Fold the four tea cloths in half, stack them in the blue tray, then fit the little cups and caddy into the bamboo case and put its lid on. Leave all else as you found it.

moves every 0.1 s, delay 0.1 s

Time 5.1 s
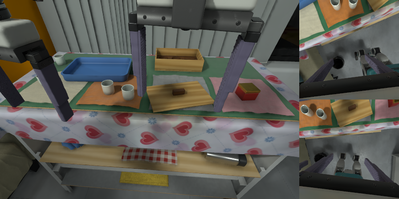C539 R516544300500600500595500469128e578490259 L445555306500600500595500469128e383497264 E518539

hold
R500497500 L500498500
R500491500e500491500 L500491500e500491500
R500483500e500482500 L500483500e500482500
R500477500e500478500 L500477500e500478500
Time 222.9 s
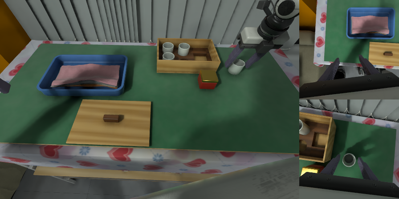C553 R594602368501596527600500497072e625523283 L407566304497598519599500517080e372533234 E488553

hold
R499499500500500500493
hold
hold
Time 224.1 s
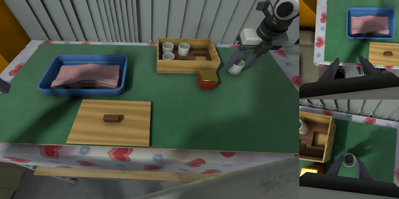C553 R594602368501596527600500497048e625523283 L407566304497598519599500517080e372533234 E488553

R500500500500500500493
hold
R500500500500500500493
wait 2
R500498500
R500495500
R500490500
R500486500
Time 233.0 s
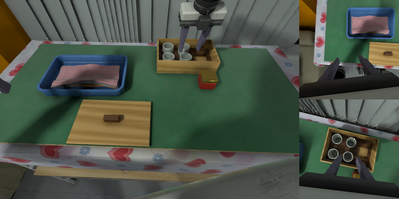C553 R543586375500597525600498506057e595512304 L407567304497598519599500517080e372533234 E488553

R506500490498483498500
R507500490497483498500
R507500490497483497503
R507501490497483497500
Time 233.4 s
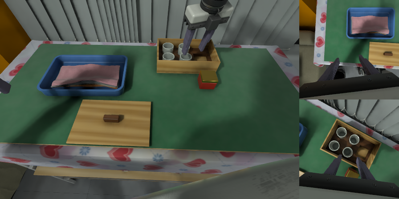C553 R546586370497598521595496532060e600513302 L407567304497598519599500517080e372533234 E488553

R507501489497484498500e507499495
R507500489498484498500
R507499489498483498503
R507499489497483498500
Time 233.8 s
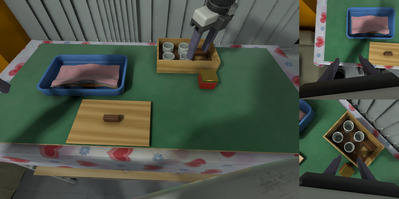C553 R549585366495598517583494556063e603513300 L407566304497598519599500517080e372533234 E488553

R507500490497484498500
R507501490498484497500
R507500489498483497503
R507500489497483498500
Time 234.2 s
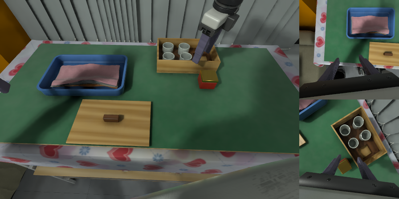C553 R552585360495599511563494577069e607514298 L407566304497598519599500517080e372533234 E488553

R507500490497483498500e504499497
R507500490497483498500e504499497
R507499490498484498503e504499497
R507500489498484497500
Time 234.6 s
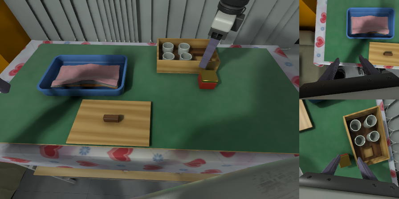C553 R555585356496600507543496590069e609514297 L407566304497598519599500517080e372533234 E488553

R508500489498483497500
R507501491497483498500
R507503491497484498500
R506509492498487498500
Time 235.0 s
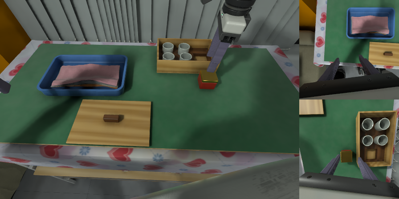C553 R558586351499600502516498599072e611515295 L407566304497598519599500517080e372533234 E488553

R505516493499491499500
R503522496
R500526499
R500525501e498505503
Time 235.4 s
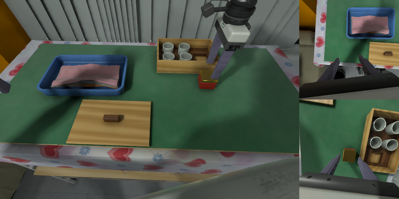C553 R560592349500600500505500600072e612518295 L407566304497598519599500517080e372533234 E488553

R500521500
R500516500500500500500
R500513500
R500509500
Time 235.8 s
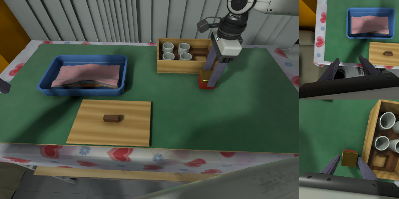C553 R560602349500600500505500600072e612521296 L407566304497598519599500517080e372533234 E488553

R500505500
R500502500
hold
R500500500500500500495
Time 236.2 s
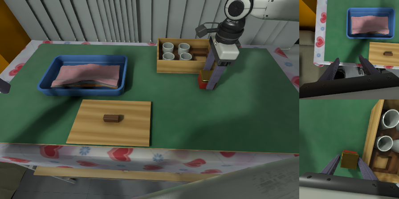C553 R560604349500600500505500600072e612521296 L407566304497598519599500517080e372533234 E488553

hold
hold
R500500500500500500495
hold
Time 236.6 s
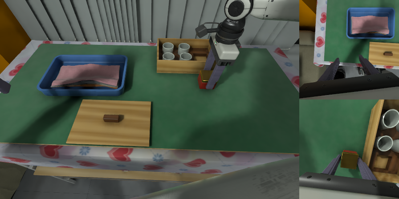C553 R560604349500600500505500600062e612521296 L407566304497598519599500517080e372533234 E488553

R500500500500500500495
hold
R500500500500500500495
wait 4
R500498500
R500495500
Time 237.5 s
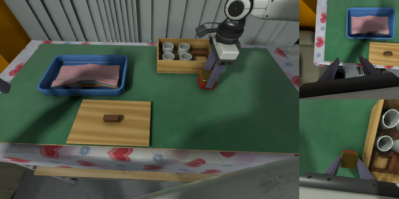C553 R560604349500600500505500600058e612521296 L407566304497598519599500517080e372533234 E488553

R500491500
R500488500
R500483500
R500479500
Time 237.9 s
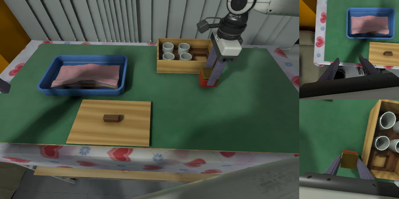C553 R560600349500600500505500600058e612520296 L407566304497598519599500517080e372533234 E488553

R500476500
R500474500
R499474501e497488499
R500476504
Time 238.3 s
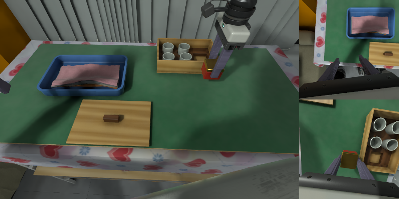C553 R560588349500600500505500600058e612516295 L407566304497598519599500517080e372533234 E488553

R500485513
R501495522
R501501526
R501501526
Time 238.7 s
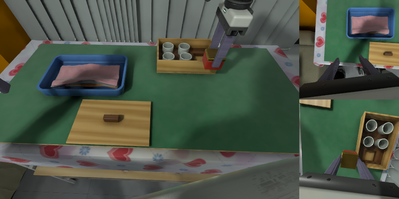C553 R560584357500600500505500600058e607514298 L407566304497598519599500517080e372533234 E488553

R501500526
R501500526
R501501526501499500500
R501501526e478500512
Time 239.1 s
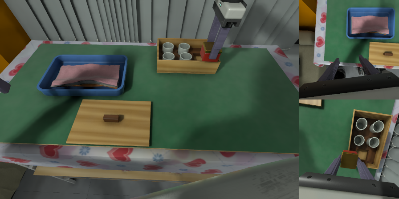C553 R561584367500600500504500600058e601515303 L407566304497598519599500517080e372533234 E488553

R501501525
R501500523
R501500520
R501500517
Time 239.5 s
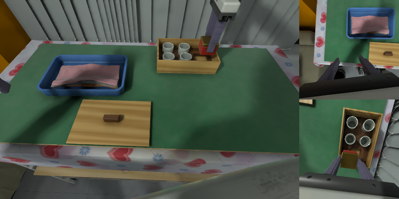C553 R561584379500600500504500600058e588518309 L407566304497598519599500517080e372533234 E488553

R501500514
R501500511500500499500
R500500507
R500500504
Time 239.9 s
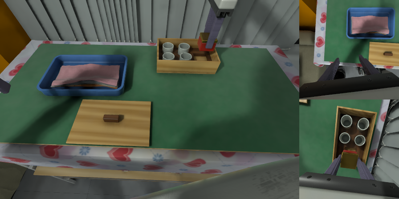C553 R561585384500600500504500600058e582519311 L407566304497598519599500517080e372533234 E488553

hold
hold
hold
R500501500
R500503500
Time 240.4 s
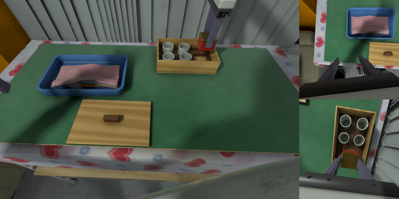C553 R562585384500600500504500600058e580520311 L407566304497598519599500517080e372533234 E488553

R500505501
R501505501
R500505501
R500506500
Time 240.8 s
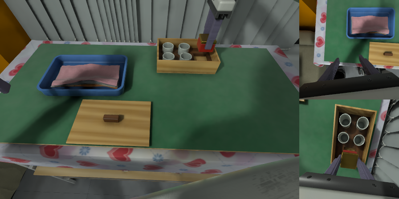C553 R562587385500600500504500600058e580521312 L407566304497598519599500517080e372533234 E488553

R500506500
R500505500
R500505500
R500505500
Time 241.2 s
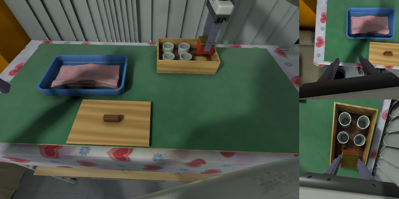C553 R562589385500600500504500600058e580522312 L407566304497598519599500517080e372533234 E488553

R500505500
R500505500
R500506500
R500506500
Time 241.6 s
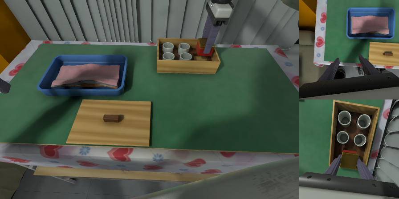C553 R562592385500600500504500600058e580523312 L407566304497598519599500517080e372533234 E488553

R500505500
R500505500
R500505500
R500505500
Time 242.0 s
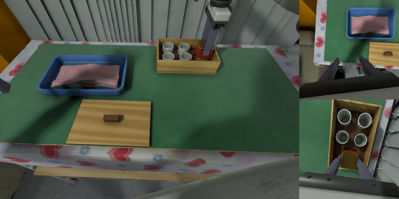C553 R562594385500600500504500600058e581525312 L407566304497598519599500517080e372533234 E488553

R500505500
R500505500
R500506500
R500506500
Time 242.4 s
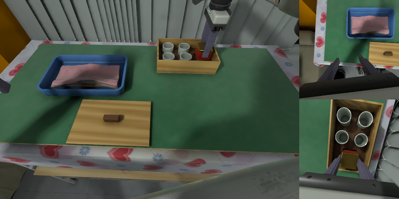C553 R562597385500600500504500600058e581526312 L407566304497598519599500517080e372533234 E488553

R500505500
R500505500
R500505500
R500505500
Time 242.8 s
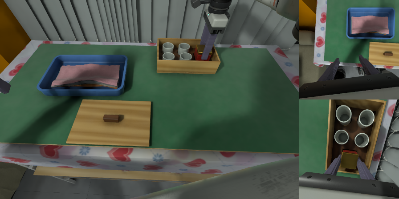C553 R562599385500600500504500600058e581527312 L407566304497598519599500517080e372533234 E488553

R500505500
R500505500
R500505500
R500505500
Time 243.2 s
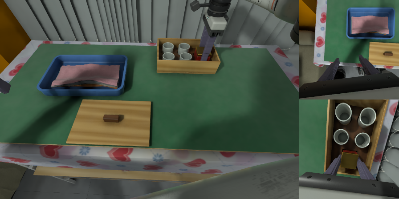C553 R562602385500600500504500600058e581528312 L407566304497598519599500517080e372533234 E488553

R500504500
hold
R500503500500500500500
R500500500
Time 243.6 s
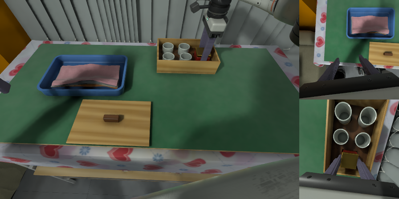C553 R562603385500600500504500600058e581529312 L407566304497598519599500517080e372533235 E488553

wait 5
R500500500500500500514
hold
hold
hold
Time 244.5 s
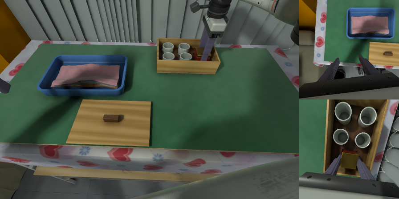C553 R562603385500600500504500600058e581529312 L407566304497598519599500517080e372533234 E488553

hold
hold
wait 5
R500498500
R500495500
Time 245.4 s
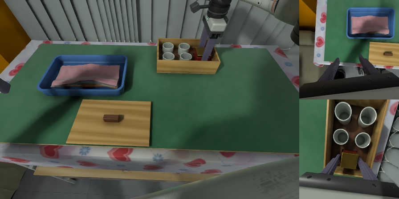C553 R562603385500600500504500600072e581529312 L407566304497598519599500517080e372533234 E488553

R500489500
R500483500
R499475500
R499468499500500500497
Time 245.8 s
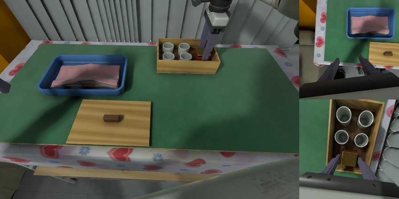C553 R562597385500600500504500600072e581527312 L407566304497598519599500517080e372533234 E488553

R492471493
R481480483
R472490475e515486494
R468497471499500500496
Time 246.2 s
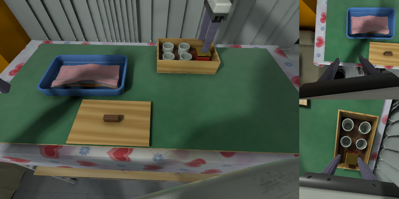C553 R554585378500600501504499600069e586519310 L407566304497598519599500517080e372533234 E488553

R468500470
R467501471
R467501471
R467501471500500500496e498493499
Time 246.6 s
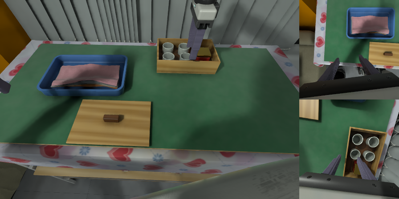C553 R541586367501600501504499600065e589517308 L407566304497598519599500517080e372533234 E488553

R467501471e495492500
R467501471499500501500e493494501
R467500471
R468500471499500500495
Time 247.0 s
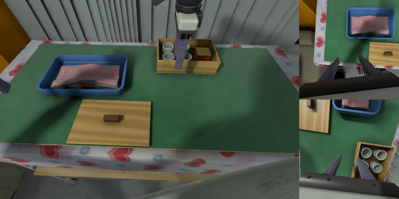C553 R527586354500600501504499600061e587514308 L407566304497598519599500517080e372533234 E488553

R467500471
R467501471
R467501471
R467501472500500501496e481493502
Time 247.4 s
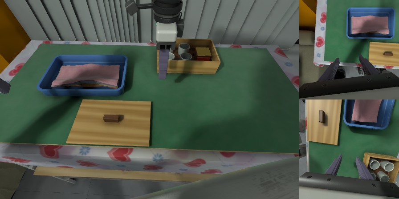C553 R512586341501600500504500600056e581513310 L407566304497598519599500517080e372533234 E488553

R468501472
R468501471
R467501471
R467501471499499500496
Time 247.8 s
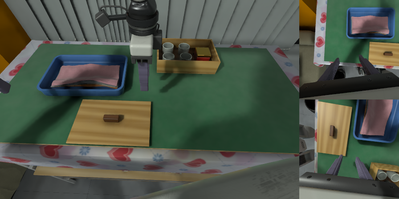C553 R498587328500600501504499600052e572511311 L407566304497598519599500517080e372533234 E488553

R467500471e472495499
R468500471500500500497
R468501471
R467503471499500501500
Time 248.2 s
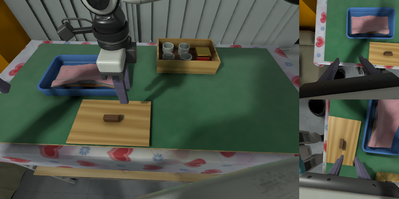C553 R484587315501600501503499600045e559509310 L407566304497598519599500517080e372533234 E488553

R473512476
R482523484e481508499
R491529492
R496529498
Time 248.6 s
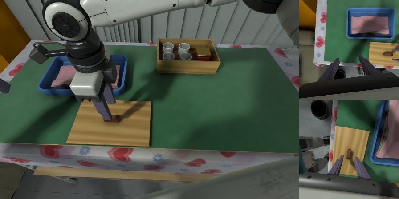C553 R473594306501600500503500600045e547511310 L407566304497598519599500517080e372533234 E488553

R499525500
R501520500
R500514500
R500509500
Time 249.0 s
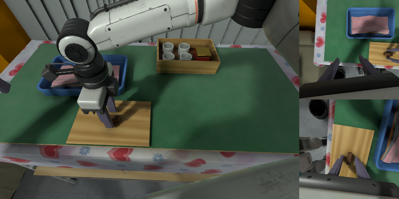C553 R473604306500600499503501600045e545517311 L407566304497598519599500517080e372533234 E488553

R500504500
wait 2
R500500500500500500460
R500500500500500500460
R500500500500500500460
hold
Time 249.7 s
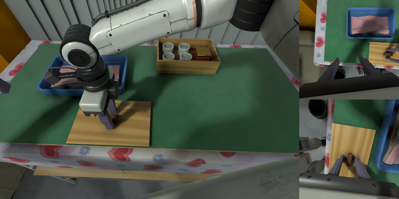C553 R473606306500600500503500600045e545518311 L407566304497598519599500517080e372533234 E488553

R500500500500500500461
hold
hold
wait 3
R500497500
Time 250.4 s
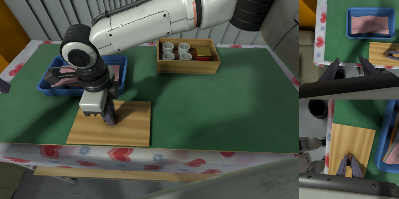C553 R473606306500600500503500600017e545518311 L407566304497598519599500517080e372533234 E488553

R500494500
R500488500
R500483500
R500476500e502485497
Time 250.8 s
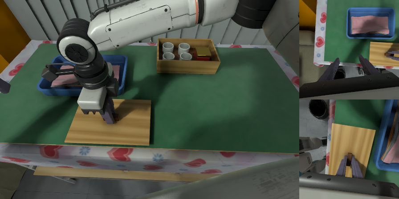C553 R473602306500600499503501600017e546517311 L407566304497598519599500517080e372533234 E488553

R500471501e502482496
R501467502
R503467504
R510474511
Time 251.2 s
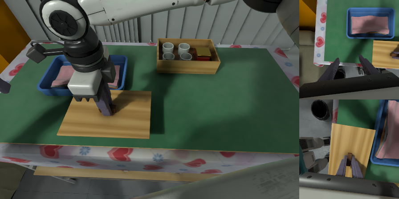C553 R473590307500600500503500600017e547511309 L407566304497598519599500517080e372533234 E488553

R517483519
R521492524
R522498526
R523500527e519501502
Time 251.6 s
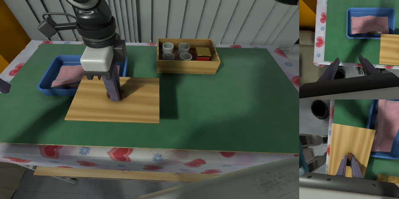C553 R481584315500600499503501600017e554508310 L407566304497598519599500517080e372533234 E488553

R523500527e519500501
R522500526e518502501
R522500526e517503501
R523500527e516503501
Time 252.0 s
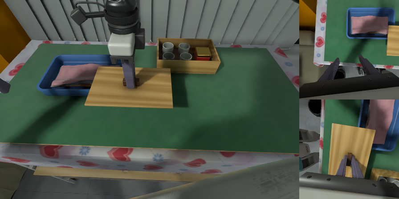C553 R491584327500600499503501600017e563509311 L407566304497598519599500517080e372533234 E488553

R523500527
R523501526
R523501526
R522500526
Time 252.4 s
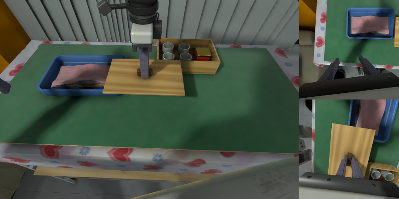C553 R501585339500600499503501600017e570512311 L407567304497598519599500517080e372533234 E488553

R522499526
R523500526
R523500526e507501499
R522500526e505500499
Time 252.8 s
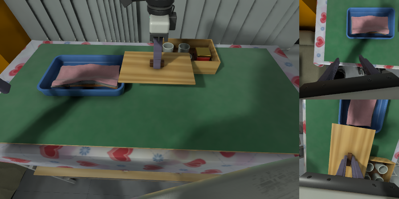C553 R512585352500600499503501600017e575514311 L406566304497598519599500517080e372533234 E488553

R522499527
R523500527
R522500526
R521500525
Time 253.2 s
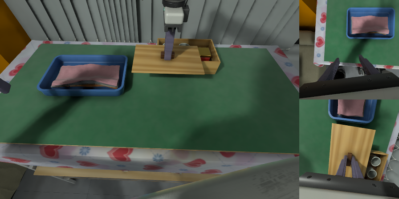C553 R521585362500600499503501600017e576516311 L407566304497598519599500517080e372533234 E488553

R520500524
R518499521
R517499518
R514499516
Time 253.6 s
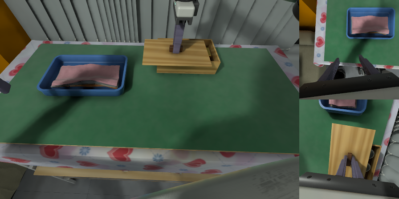C553 R530585372500600499503501600017e575518312 L407567304497598519599500517080e372533234 E488553

R511500514
R509500511
R507499508
R505499505
